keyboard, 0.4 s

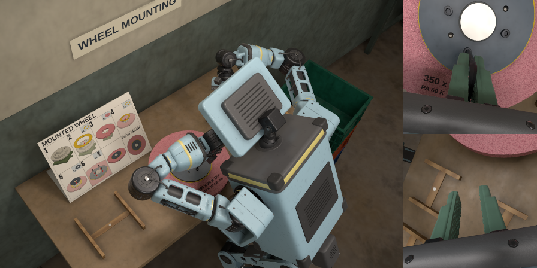R 197 1530 1253, 4 84 -54, -97 16 17, 24. L 92 1566 991, -20 96 18, 66 0 75, 6. Base. Camera 1733, 5 81 58, 100 -6 0

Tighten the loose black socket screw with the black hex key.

L> a17 r1 w15 q13 j1 x6
